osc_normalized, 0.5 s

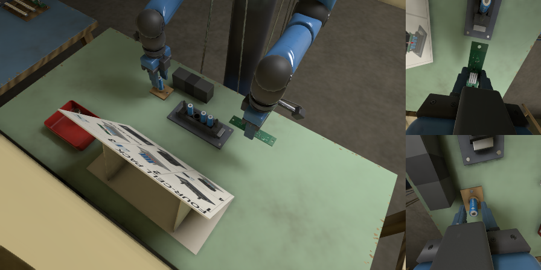R 344 -190 64, 0 0 -100, 98 -18 0, 36. L 451 176 129, 0 0 -100, -98 18 0, 29. Base. Camera 865 187 744, -48 -19 -86, -40 92 2

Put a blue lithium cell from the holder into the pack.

[0.000, 0.000, 0.000, 0.000, 0.000, 0.000, 1.00, 0.000, 0.000, 0.000, 0.000, 0.000, 0.000, 0.99, 0.000, 0.000, 0.000]
